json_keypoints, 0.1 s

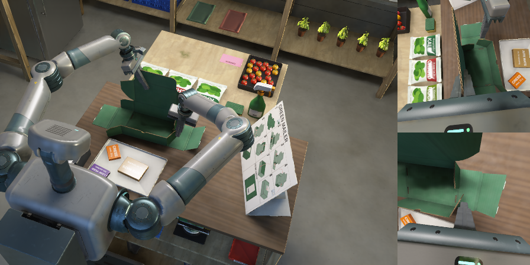R 665 -141 74, 2 16 -99, 4 -99 -16, 0. L 777 59 199, 0 -43 -90, -100 -4 1, 2. Base. Camera -430 -503 1529, 61 15 -78, 32 -95 7
{"right": {"points": [662.1, -159.6, 192.3, 664.6, -130.9, 75.4, 665.3, -150.6, 72.3]}, "left": {"points": [777.0, 110.2, 307.9, 766.2, 58.7, 199.4, 788.7, 59.6, 199.1]}, "base": [0.0, 0.0, 0.000]}

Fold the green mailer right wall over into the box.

{"right": {"points": [662.9, -160.3, 146.8, 664.5, -131.2, 29.9, 665.2, -151.0, 26.7]}, "left": {"points": [777.9, 108.0, 292.9, 765.3, 57.0, 184.5, 785.4, 57.6, 183.8]}, "base": [0.2, 0.1, 0.000]}
